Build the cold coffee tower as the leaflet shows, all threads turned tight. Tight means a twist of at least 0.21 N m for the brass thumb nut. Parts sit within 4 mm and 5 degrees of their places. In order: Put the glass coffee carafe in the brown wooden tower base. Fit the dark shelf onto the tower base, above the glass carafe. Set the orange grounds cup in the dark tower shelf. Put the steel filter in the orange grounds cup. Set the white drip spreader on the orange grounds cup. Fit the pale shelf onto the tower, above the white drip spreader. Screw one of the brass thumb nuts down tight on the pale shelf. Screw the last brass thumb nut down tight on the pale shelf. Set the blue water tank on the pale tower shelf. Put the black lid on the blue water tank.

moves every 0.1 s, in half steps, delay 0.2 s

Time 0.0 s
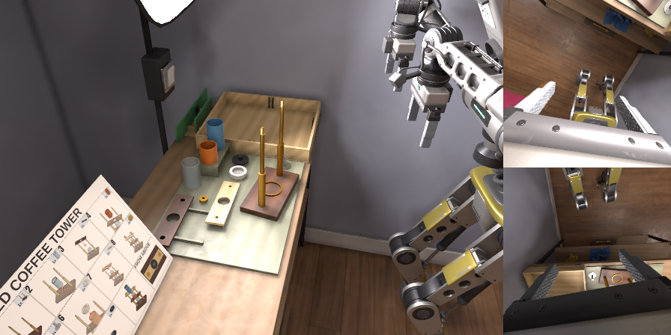C537 R601630520500600500494500400110e629591585 L600634458500600500506500600110e621594390

hold
R500496500 L500496500
R500484500e500484500 L500484500e500484500
R500468500e500466500 L500468500e500466500
R500454500e500456500 L500454500e500456500
R500446500e500454498 L500446500e500454502
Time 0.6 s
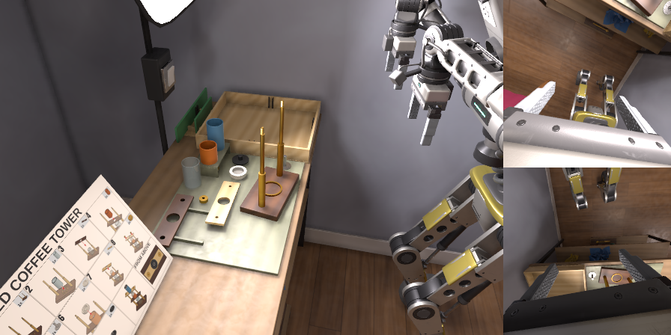C537 R601627520500600500494500400110e629588585 L600630458500600500506500600110e621590390

R500448500e500454498 L500448500e500454502
R500454500e500456500 L500454500e500456500
R500458500e500458500 L500458500e500458500
R500460500e500458500 L500460500e500458500
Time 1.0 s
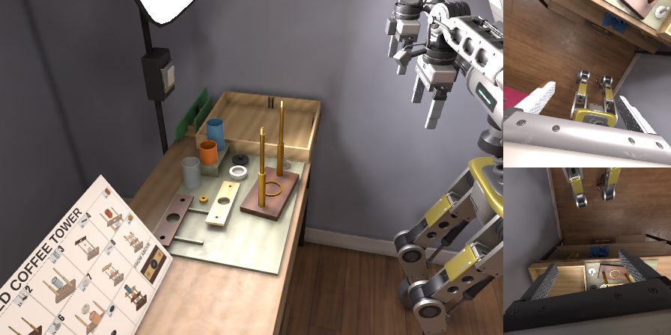C537 R601616520500600500494500400110e629578585 L600619458500600500506500600110e621580390

R500460500e500458500 L500460500e500458500
R500464500e500460502 L500464500e500460498
R500474500e499464504 L500474500e499464496
R500488500e498480502 L500488500
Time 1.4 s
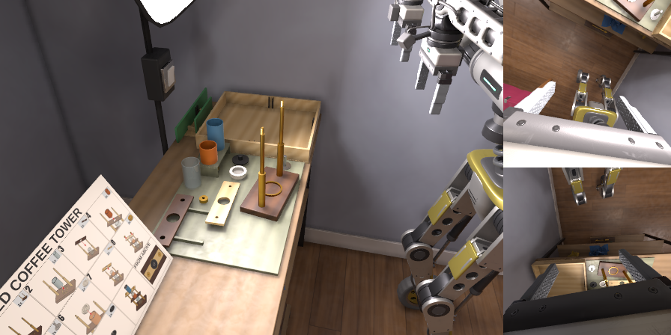C537 R601607520499600500494500400110e629569585 L600611458500600500506500600110e621571390

hold
hold
hold
hold
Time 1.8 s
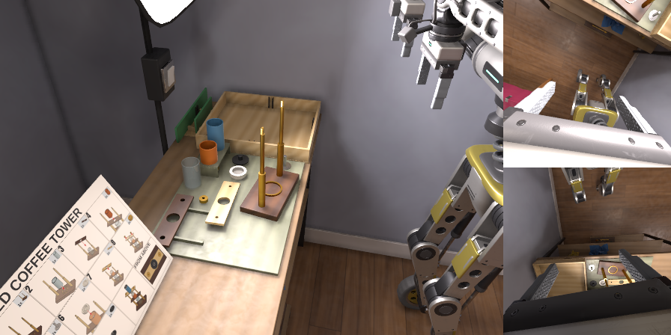C537 R601606520500600500494500400110e629567585 L599609458500600500506500600110e621569390

B501500501
B509500510
B523501527
B539502544
B550502556
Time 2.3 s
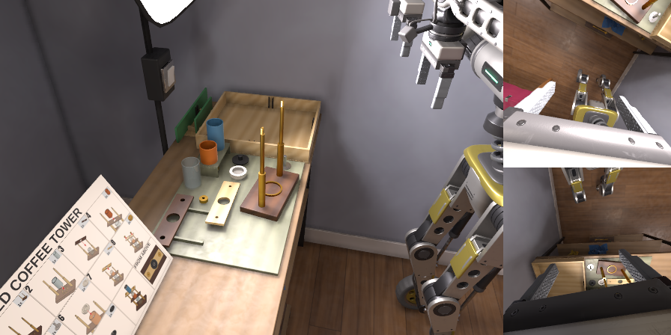C537 R597605518499600500497500400110e622566583 L598609455499600500503500600110e620569388

R493502497 L495502497 B555502561
B552503558
B542502548
B528501533
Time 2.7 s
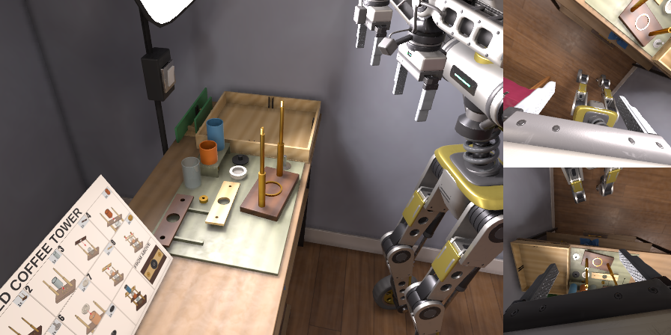C537 R569606502500600500514500401110e584566571 L581609441500600500485500599110e616569379

R507498503 B512500514
B501500502
L505498503 B499500500
B501500502
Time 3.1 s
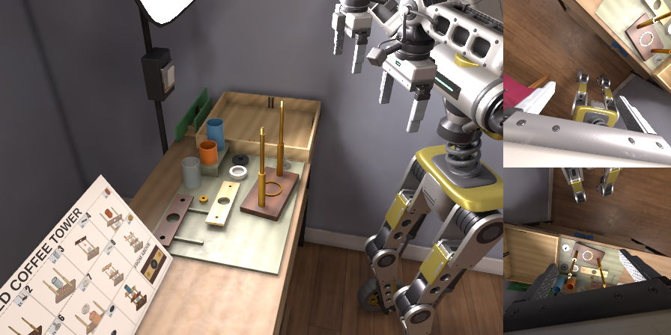C537 R561606495500600500520500402110e571566565 L576609435500600500479500598110e615569375

B504500504
B505500505
B506500507
B507500508
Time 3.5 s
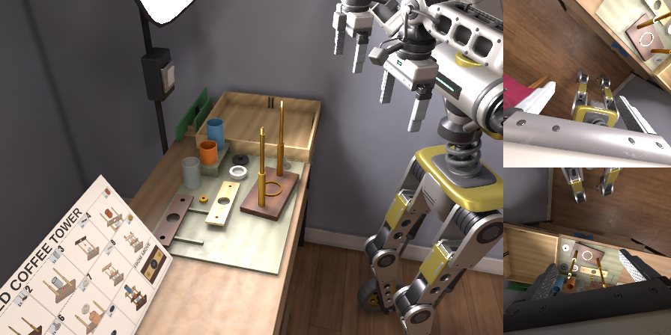C537 R560606495500600500521500402110e570567565 L576609434500600500479500598110e615569375

B508500508
R498500500 B508500509
B509500510
B509501511
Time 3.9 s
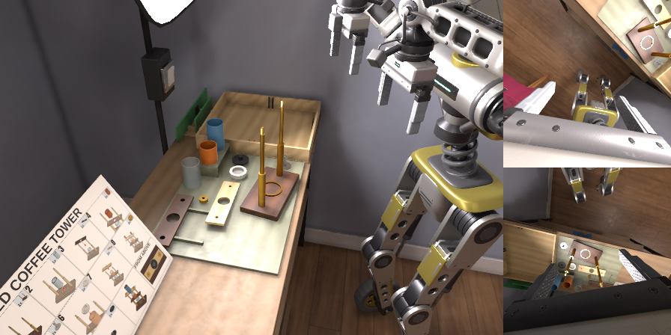C537 R557606492500600500524500403110e565567562 L574609432500600500476500597110e615569374

B510501511
B510500511
B511500512
B511500512
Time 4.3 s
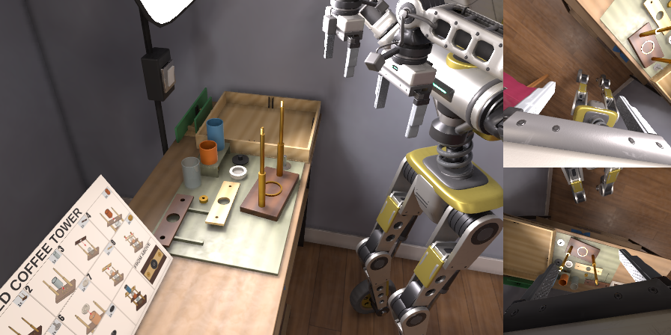C537 R553606488500600500527500404110e558567558 L572609428500600500473500596110e614569372

B511500512
B510500512
B510500512
B510500512
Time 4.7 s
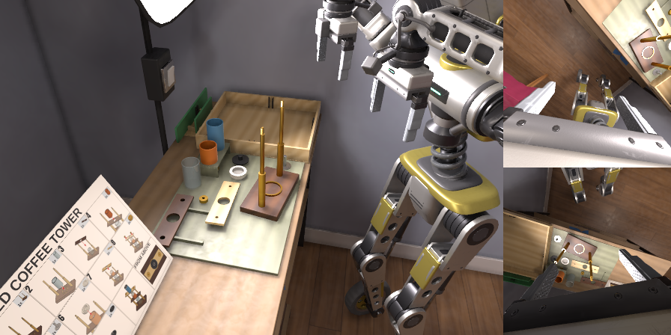C537 R548606484500600500530500405110e551567554 L569609425500600500469500595110e614569369

B511500512
B510500511
B509500511
B508500510
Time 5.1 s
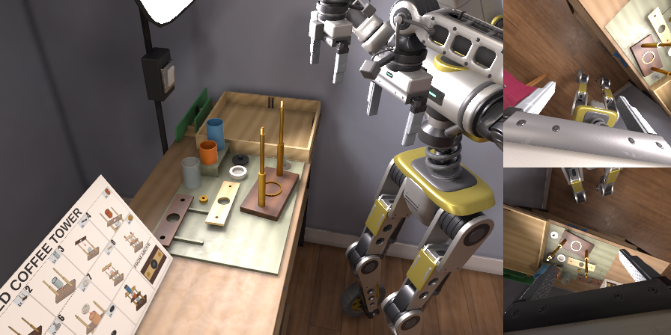C537 R544606479500600500534500406110e544567550 L567609421500600500466500594110e614569367

B508500509
B508500508
L498500500 B507500507
B505500506
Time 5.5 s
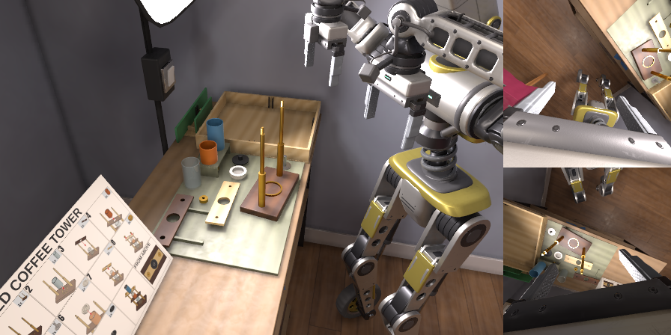C537 R540606476500600500536500407110e539567546 L566609418500600500464500593110e614569366

B504500505
B504500504
B503500503
hold
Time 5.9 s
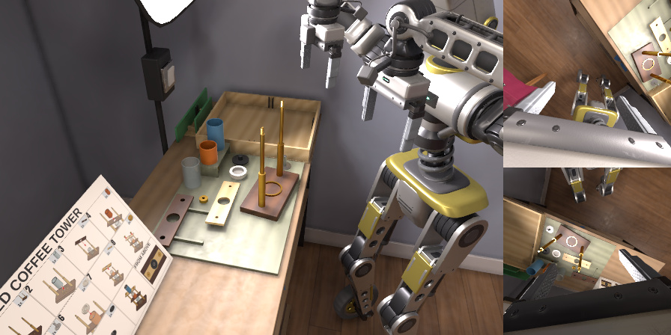C537 R539606474500600500538500407110e537567545 L565609417500600500462500593110e613569365

hold
B500500501
hold
B501500501
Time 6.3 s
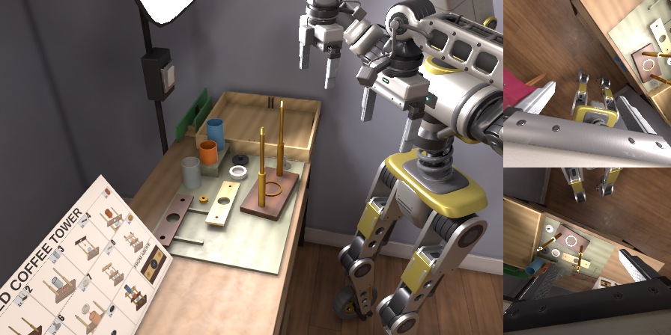C537 R538606473500600500538500408110e535567544 L565609416500600500462500592110e613569365

B502500501
B502500502
B502500503
B503500503
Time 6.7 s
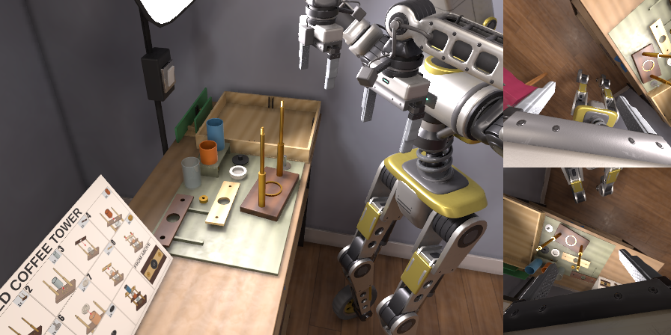C537 R538606472500600500539500408110e535567543 L564609416500600500461500592110e613569365

B503500503
B503500504
B503500504
B504500504
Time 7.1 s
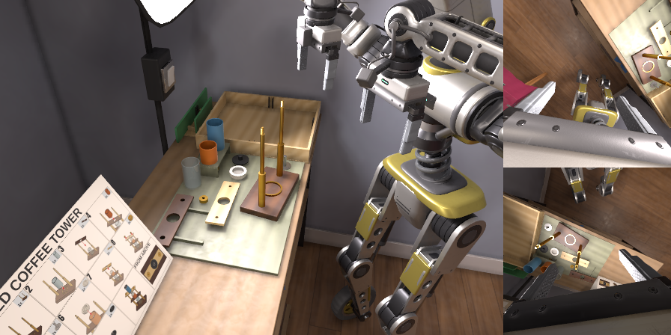C537 R537606471500600500540500408110e533567542 L564609415500600500460500592110e613569364

B504500504
B504500505
B505500505
B505500506
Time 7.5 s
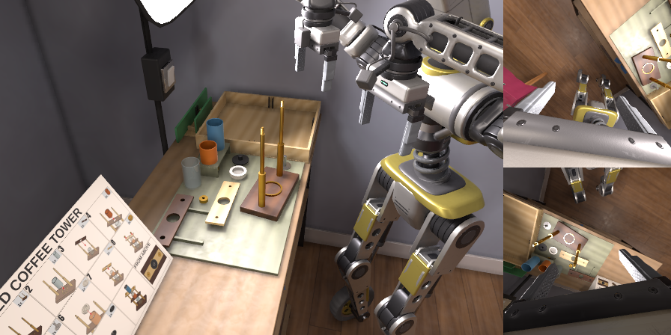C537 R535606469500600500541500409110e531567540 L563609413500600500459500591110e613569363

B505500506
B505500506
B505500506
B505500506
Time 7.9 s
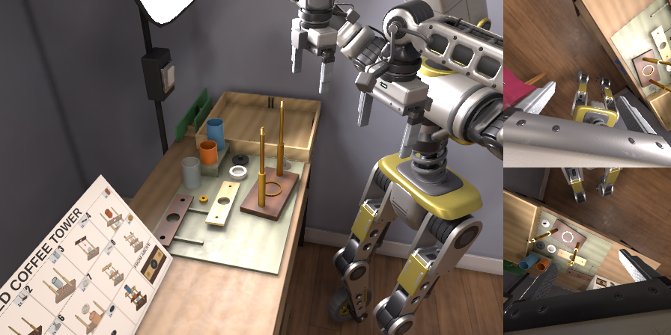C537 R533606467500600500542500409110e527567537 L562609411500600500458500591110e613569362

B505500506
B506500506
B506500506
B506500506
